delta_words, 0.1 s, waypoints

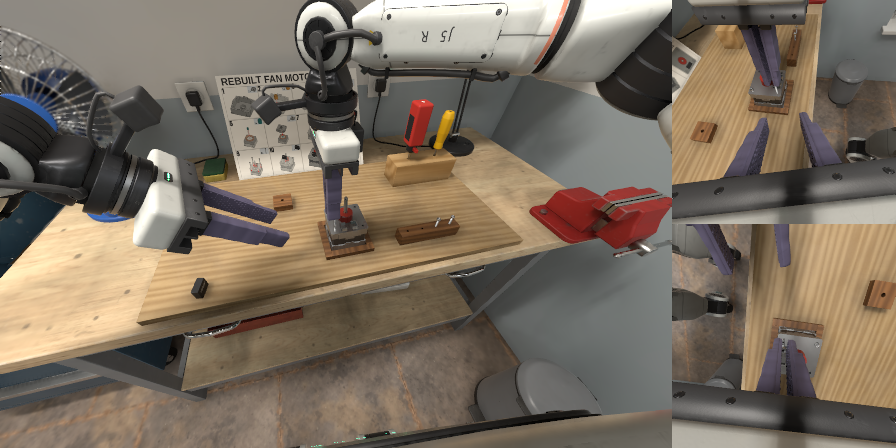R -7 292 318, 0 100 0, -23 0 97, 8. L -101 262 247, 62 71 35, 49 0 -87, 47. Base. Camera 1332, 0 72 69, 100 0 0

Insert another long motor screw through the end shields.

R down 14 cw 1 close 8 L right 0 tipaway 0 B500500500
